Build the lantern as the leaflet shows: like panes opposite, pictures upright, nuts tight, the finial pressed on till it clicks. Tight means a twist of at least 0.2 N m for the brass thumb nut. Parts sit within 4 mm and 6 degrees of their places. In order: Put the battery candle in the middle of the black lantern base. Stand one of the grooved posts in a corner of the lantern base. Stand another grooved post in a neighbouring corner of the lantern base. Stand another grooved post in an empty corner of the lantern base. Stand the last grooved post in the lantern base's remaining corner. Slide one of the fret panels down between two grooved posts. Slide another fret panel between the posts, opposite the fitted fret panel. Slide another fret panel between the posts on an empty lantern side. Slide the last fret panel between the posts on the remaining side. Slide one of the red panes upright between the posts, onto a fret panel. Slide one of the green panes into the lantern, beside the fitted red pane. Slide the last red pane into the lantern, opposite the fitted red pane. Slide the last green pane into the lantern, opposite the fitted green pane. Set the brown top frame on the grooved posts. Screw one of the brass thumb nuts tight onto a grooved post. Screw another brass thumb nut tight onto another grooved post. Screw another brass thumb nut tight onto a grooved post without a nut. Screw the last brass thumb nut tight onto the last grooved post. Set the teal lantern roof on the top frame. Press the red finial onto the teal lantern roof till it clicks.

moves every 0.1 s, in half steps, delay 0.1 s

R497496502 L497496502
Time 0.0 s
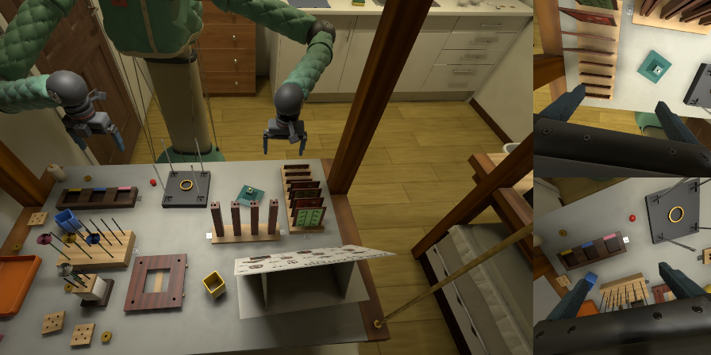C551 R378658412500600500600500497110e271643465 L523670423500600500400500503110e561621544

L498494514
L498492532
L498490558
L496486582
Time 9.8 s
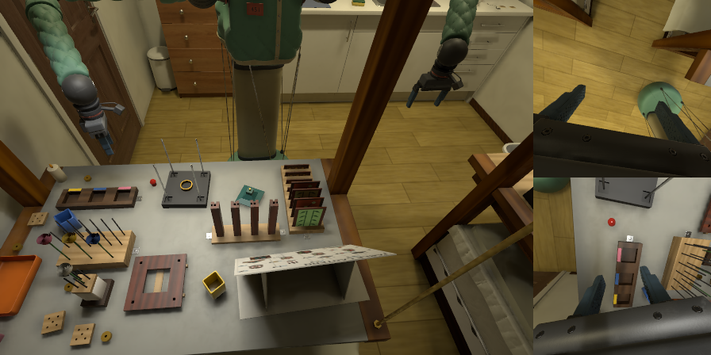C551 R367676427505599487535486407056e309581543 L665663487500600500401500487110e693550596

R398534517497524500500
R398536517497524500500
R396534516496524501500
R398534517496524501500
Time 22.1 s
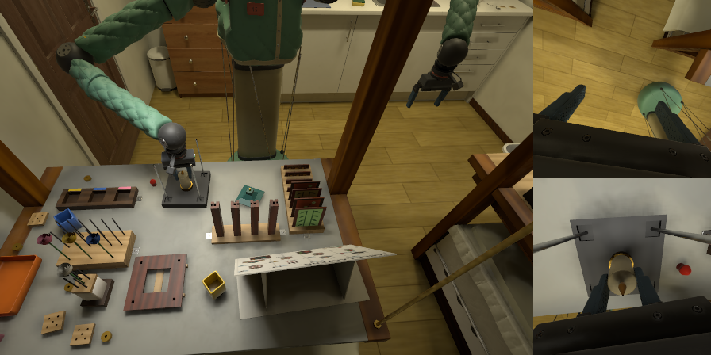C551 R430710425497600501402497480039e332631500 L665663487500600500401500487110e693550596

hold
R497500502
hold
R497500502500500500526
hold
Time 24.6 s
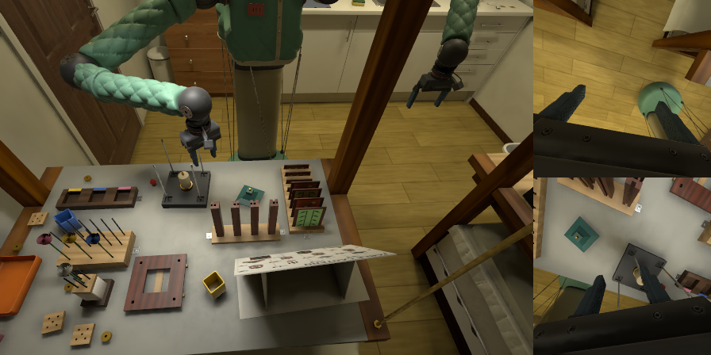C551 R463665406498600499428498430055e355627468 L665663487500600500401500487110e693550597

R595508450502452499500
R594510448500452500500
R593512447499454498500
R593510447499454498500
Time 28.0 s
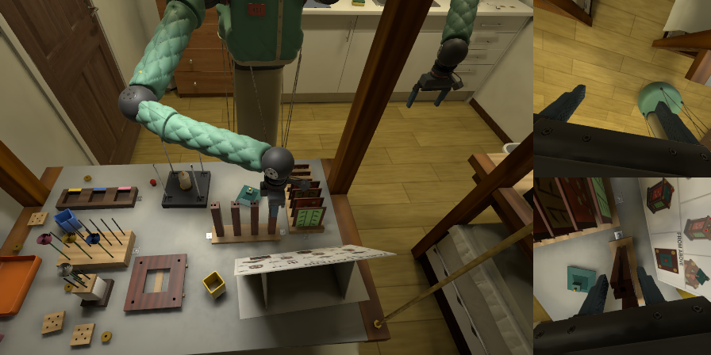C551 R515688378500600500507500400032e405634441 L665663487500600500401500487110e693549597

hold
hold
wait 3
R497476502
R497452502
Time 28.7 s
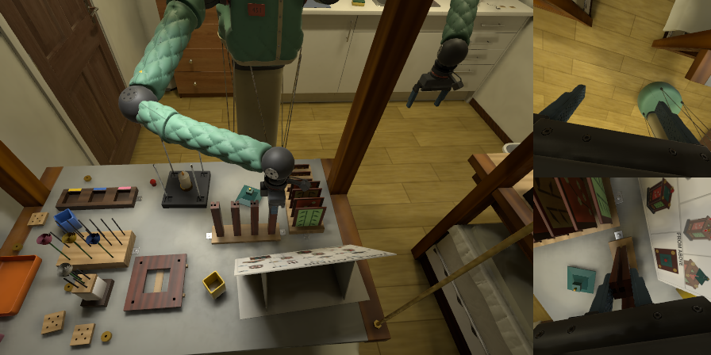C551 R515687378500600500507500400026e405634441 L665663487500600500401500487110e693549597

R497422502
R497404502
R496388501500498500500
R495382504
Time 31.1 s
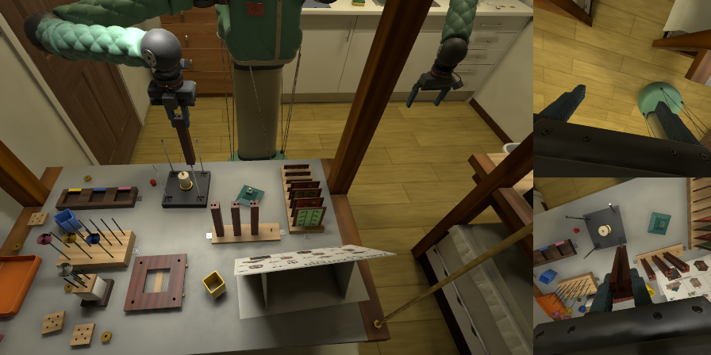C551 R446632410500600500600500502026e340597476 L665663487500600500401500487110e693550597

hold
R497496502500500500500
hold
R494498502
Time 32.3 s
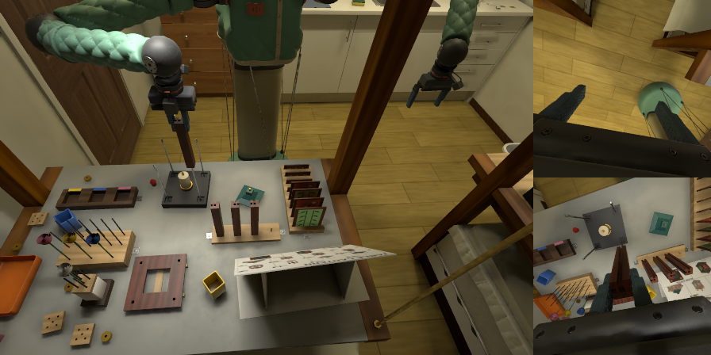C551 R445634410500600500600500503026e339598476 L665663487500600500401500487110e693550597

hold
hold
R498522504e505506496
R498550504e502512499
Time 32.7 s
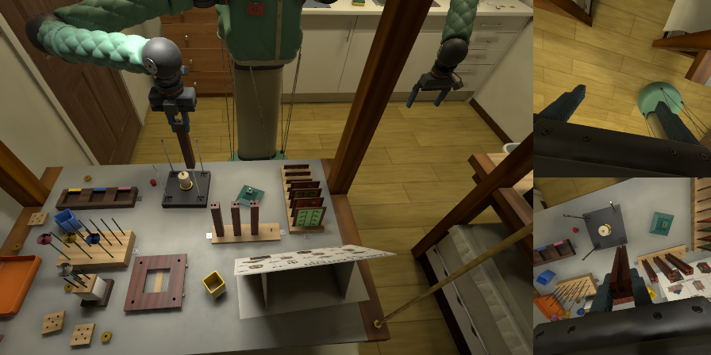C551 R446636410500600500600500502026e339598477 L665663487500600500401500487110e693549596

R497578502
R496592501
R496598501
R497602502
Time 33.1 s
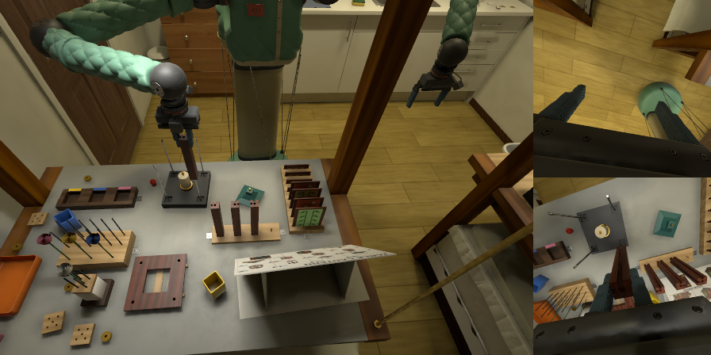C551 R445655410500600500600500503026e339604478 L665663487500600500401500487110e693550597

R498600504
R498598504
R497594502
R498580501
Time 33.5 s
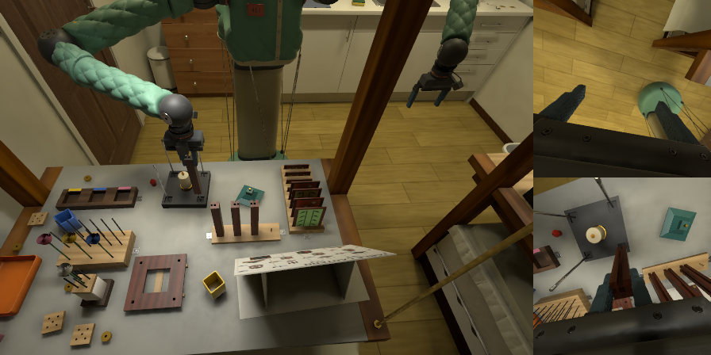C551 R445676410500600500600500503026e340612479 L665663487500600500401500487110e693550597

R498562501e512520493
R497542502
R496518501
R497504502
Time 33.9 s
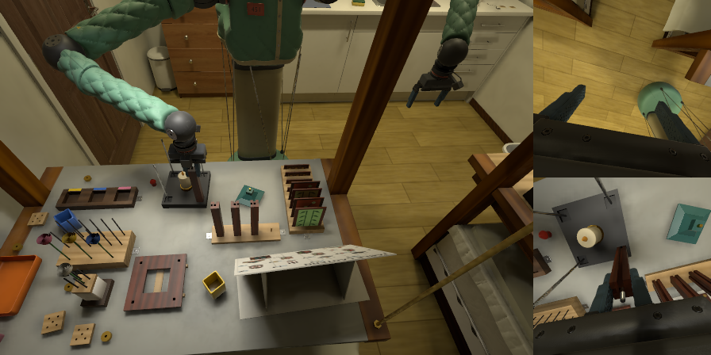C551 R445687410500600500600500503026e341615479 L665663487500600500401500487110e693550596

hold
hold
R497498502500500500520
hold
R498498501
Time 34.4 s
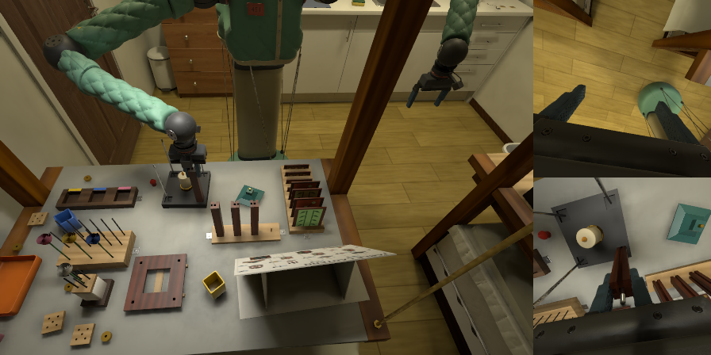C551 R445687410500600500600500503044e340615479 L665663487500600500401500487110e693550596

R498498501
hold
hold
R498474501
R498446501
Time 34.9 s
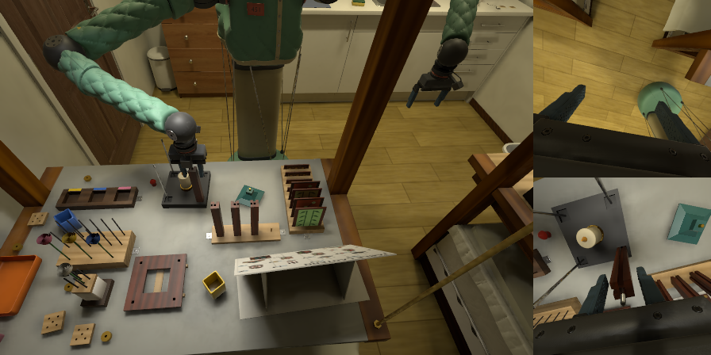C551 R445687410500600500600500503046e340615479 L665663487500600500401500487110e693550596

R502414499500502500500
R509402495500510500500
R538418477500532500500
R569446458502556499500
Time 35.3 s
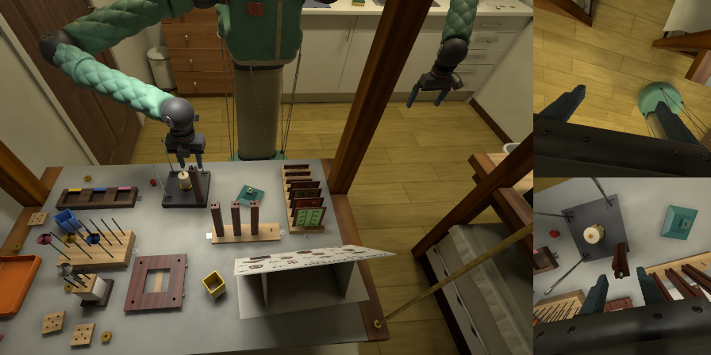C551 R447669409500600499600500497046e342610476 L665663487500600500401500487110e693550597

R590476446502572499500
R594496441500578500500e588518418
R593508444500580500500e592520422
R593510444498578501500e596528429
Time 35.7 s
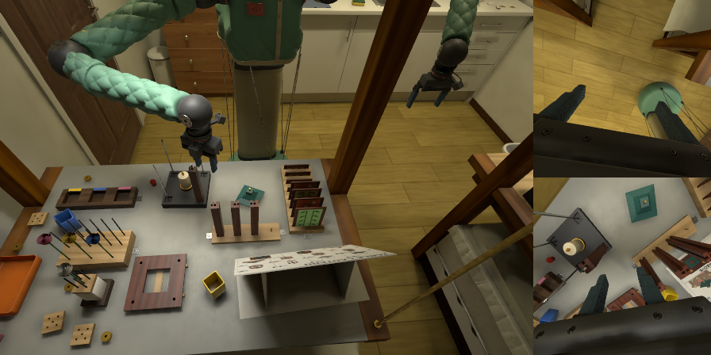C551 R466666397500600501585500447046e359614459 L665663487500600500401500487110e693550596

R590514446497578500500
R590516446497576500500
R587522446499576498500
R587526446499572498500
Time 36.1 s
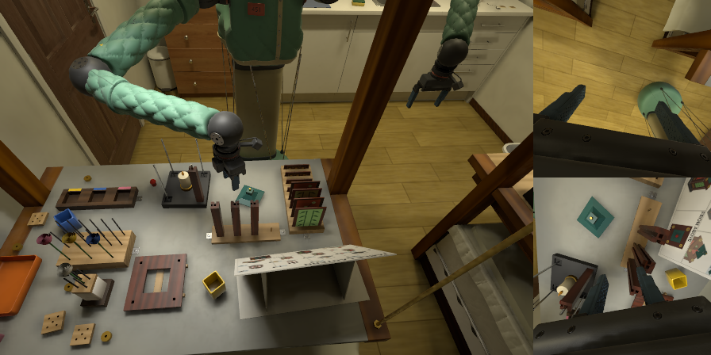C551 R486669385500600500544501410046e379620448 L665663487500600500401500487110e693549597

R567530459499556498500
R544528475497538500500
R517518489497520500500
hold
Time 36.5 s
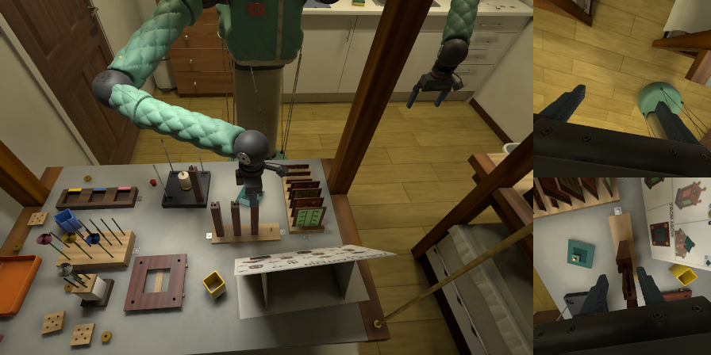C551 R499675377500600500508500400046e391624443 L665663487500600500401500487110e693549597

hold
hold
R497512500
R499528498
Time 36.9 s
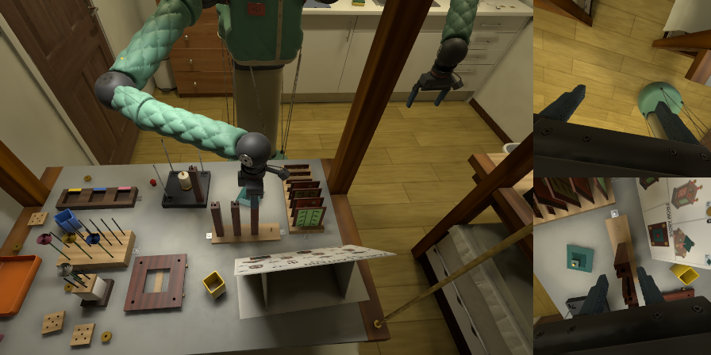C551 R499676377500600500507500400046e391625443 L665662487500600500401500487110e693549597

R498542501
R497544502
R495540504
R497530502
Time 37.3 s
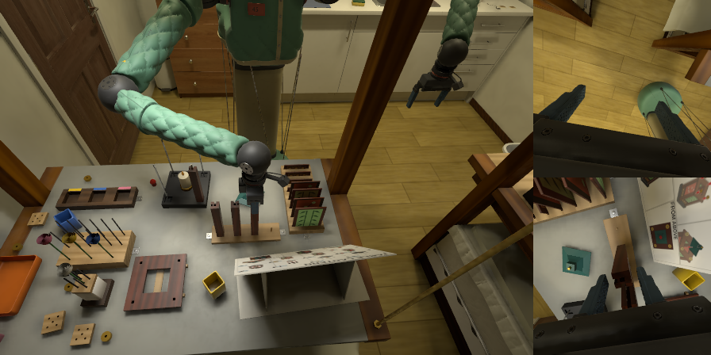C551 R499685377500600500507500400046e391628444 L665663487500600500401500487110e693549597

R498516501
hold
hold
hold
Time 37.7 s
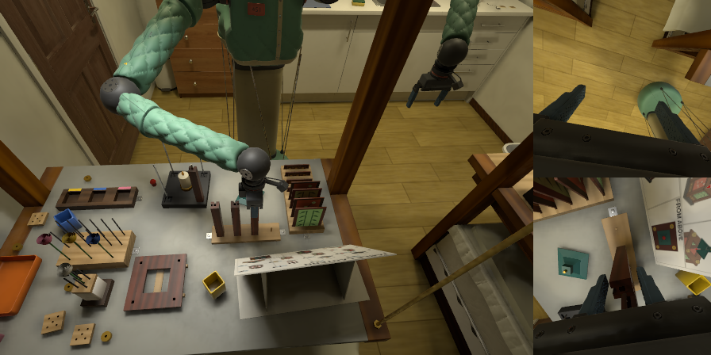C551 R499688377500600500507500400046e392629445 L665663487500600500401500487110e693549597

R497498502500500500464
hold
hold
hold
hold
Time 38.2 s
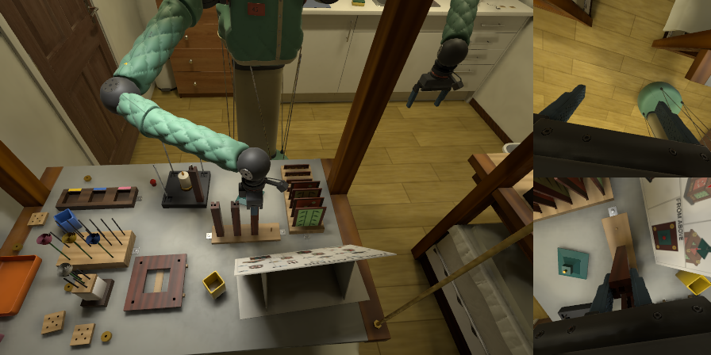C551 R499688377500600500507500400026e391630445 L665663487500600500401500487110e693549597

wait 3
R498476501
R498452501
R498420501
R497400502
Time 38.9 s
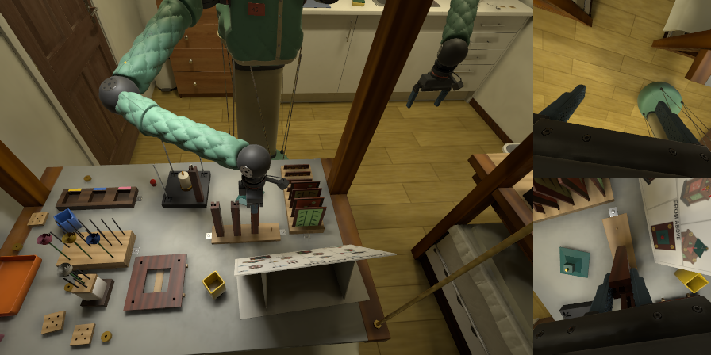C551 R499682377500600500507500400026e391626444 L665663487500600500401500487110e693549597

R495386504
R495382504
R494380505501502502500
R492384506501504502500
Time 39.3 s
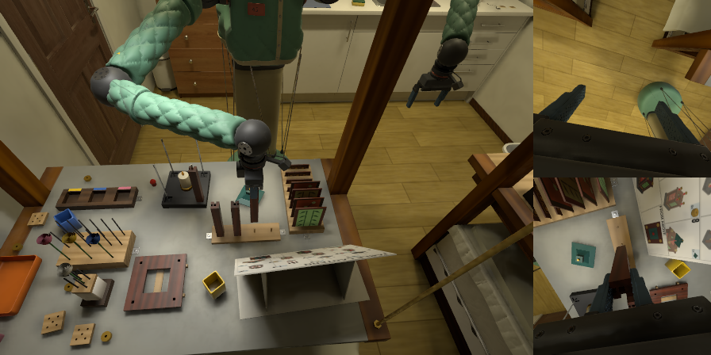C551 R499659377500600500507500400026e390615441 L665663487500600500401500487110e693549597

R482384506500510500500
R469394512500516500500e482438496
R440414524500530500500e453434512
R413438536502544499500e431456529
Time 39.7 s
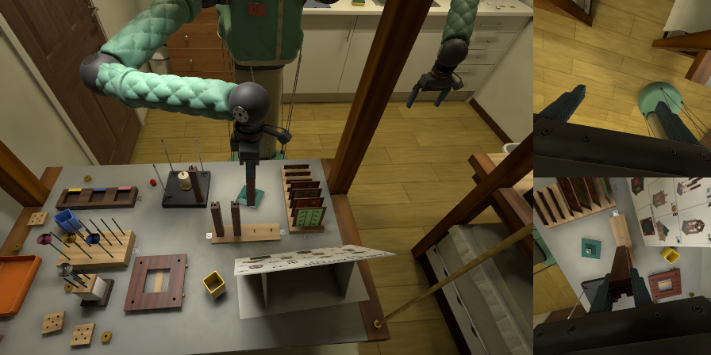C551 R494636379499600500498500400026e383602442 L665663487500600500401500487110e693549597

R397464541502554499500
R390476541500558500500
R388482543500560500500
R394484543500558500500
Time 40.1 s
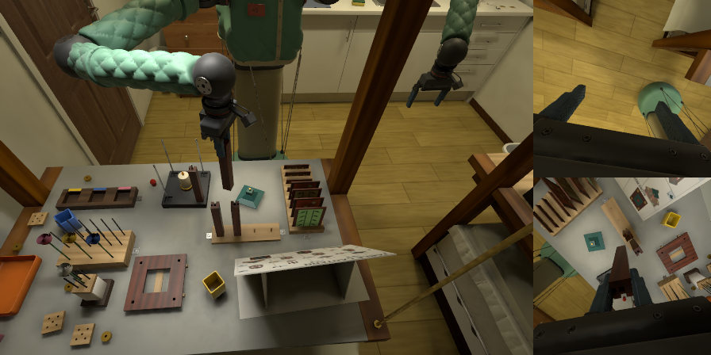C551 R473629387500600500459500409026e364600453 L665662487500600500401500487110e693549597

R394484543500560500500
R394486543502558499500
R391488543502558499500
R388492543501560502500
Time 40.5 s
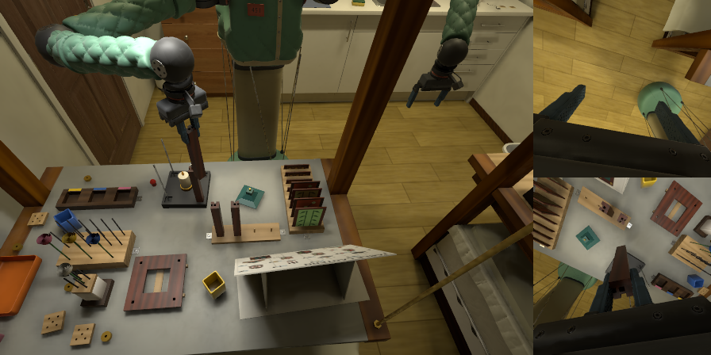C551 R451626395500600500425500434026e346599468 L665663487500600500401500487110e693549597

R391494543501558502500
R393498542500556500500
R394506540500558500500e441486580
R403514539500552500500
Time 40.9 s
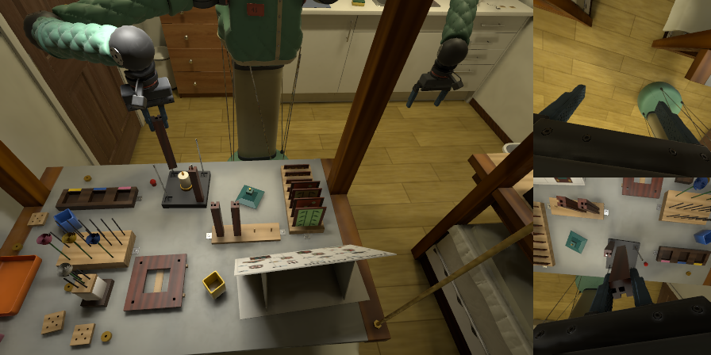C551 R428626404500600500404500471026e332596486 L665663487500600500401500487110e693550597

R427522530500540500500
R454528519500524500500
R479520509500512500500
hold
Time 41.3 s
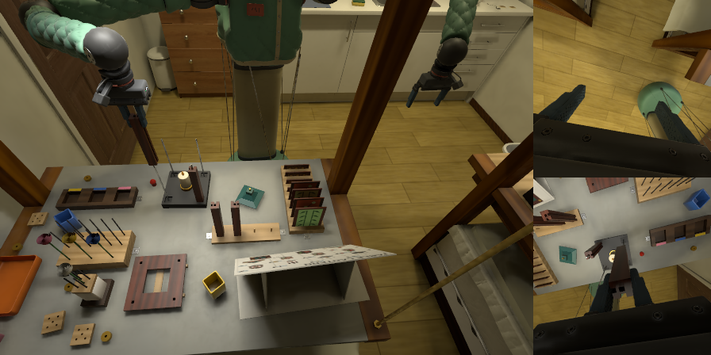C551 R415631409500600500400500496026e325596497 L665662487500600500401500487110e693550597

hold
hold
hold
hold
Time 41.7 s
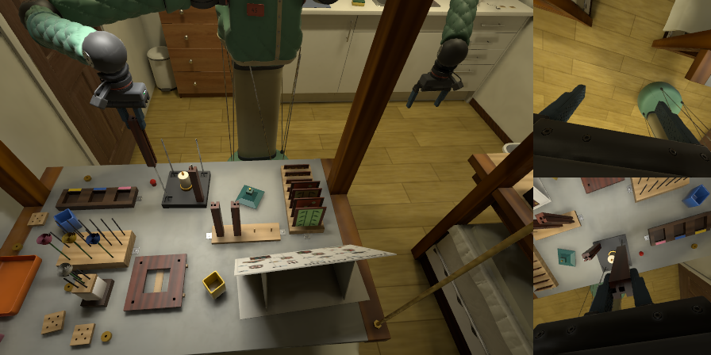C551 R415632409500600500400500498026e325596497 L665663487500600500401500487110e693550597

hold
R500498503
hold
hold
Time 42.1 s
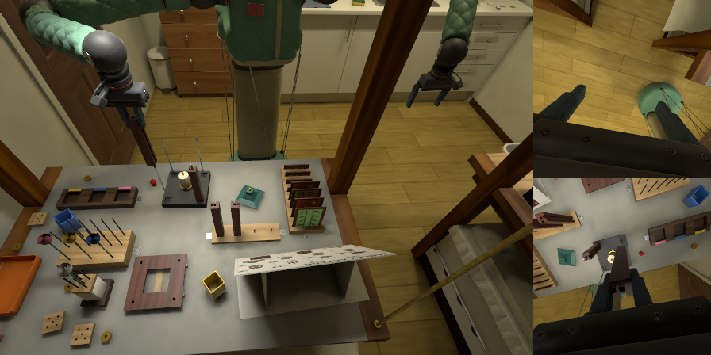C551 R415632409500600500400500497026e325596497 L665663487500600500401500487110e693550597

hold
R498500504
R498502507
R498504507
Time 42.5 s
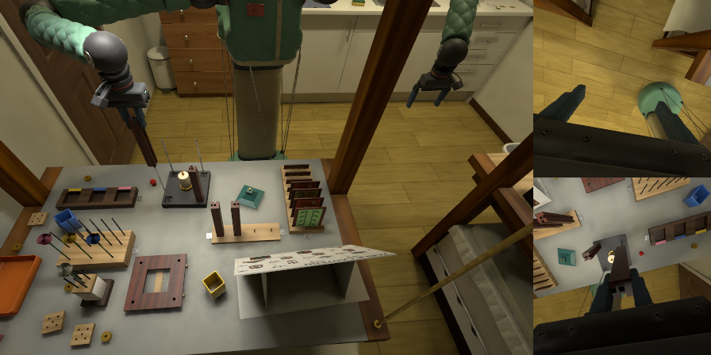C551 R415632409500600500400500497026e325596497 L665663487500600500401500487110e693550597

R498502504
R498504501
R498504501
R498506501
